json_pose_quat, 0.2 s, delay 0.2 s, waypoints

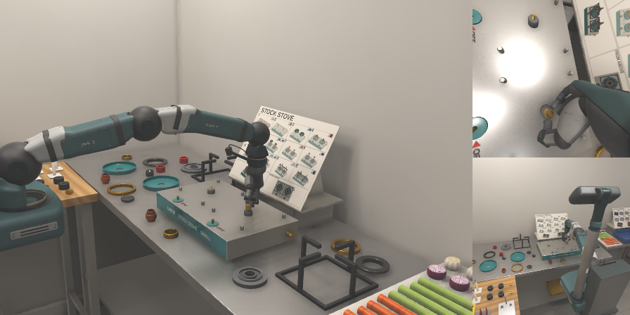R 690 -165 104, -48 -36 -80, 64 48 -60, 15, tips 17 26 106, 17 68 108, 6 43 74. Base. Camera -192 -1277 695, 57 77 -29, 80 -59 1
{"arm": {"position": [0.690, -0.165, 0.104], "rotation": [0.141, -0.425, -0.848, 0.283], "gripper": 0.015, "thumb": [0.017, 0.026, 0.106], "index": [0.017, 0.068, 0.108], "middle": [0.006, 0.043, 0.074]}, "base": [0.000, 0.000, 0.000]}

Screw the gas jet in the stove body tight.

{"arm": {"position": [0.694, -0.166, 0.104], "rotation": [0.002, -0.014, -0.948, 0.317], "middle": [0.006, 0.043, 0.073]}}
